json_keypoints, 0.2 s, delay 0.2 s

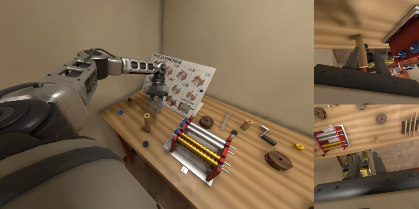R 360 -215 1266, 0 0 -100, 0 -100 0, 31. L 390 306 942, -56 -33 -76, 13 -94 31, 37. Base. Head 40 42. Camera 104 54 1322, 57 48 -67, 64 -77 0
{"right": {"points": [359.8, -215.4, 1385.9, 360.3, -189.9, 1265.9, 360.2, -241.0, 1265.9]}, "left": {"points": [458.2, 345.6, 1033.1, 394.2, 279.1, 951.2, 386.7, 332.8, 933.4]}, "base": [0.0, 0.0, 0.000], "head": [0.695, 0.734]}

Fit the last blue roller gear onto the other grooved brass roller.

{"left": {"points": [453.3, 349.5, 1044.4, 404.3, 315.1, 936.6, 385.2, 368.5, 943.4]}, "base": [0.0, -0.2, 0.000], "head": [0.694, 0.733]}
